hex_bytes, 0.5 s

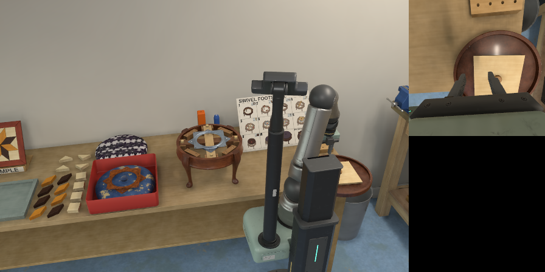R 543 1102 1551, -2 100 6, 99 1 15, 50. Base. Camera 1224, -2 53 85, 100 5 0

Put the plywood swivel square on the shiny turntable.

55BB13A867F67577FB8B8800800800
